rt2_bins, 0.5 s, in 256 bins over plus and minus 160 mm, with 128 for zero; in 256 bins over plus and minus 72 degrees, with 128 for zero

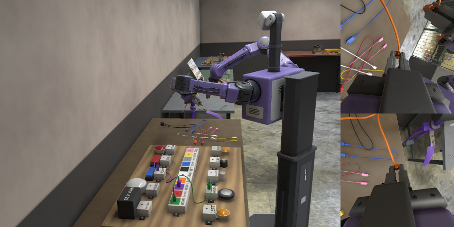R 598 -70 206, 45 -5 -89, 56 -76 33, 12. L 532 92 200, -12 -74 -67, -31 -61 73, 12. Base. Camera -915 1513 749, 74 -60 -29, -64 -77 -4

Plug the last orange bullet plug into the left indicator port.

0 139 191 147 159 124 108 255 174 207 145 141 73 122 255 128 128 128
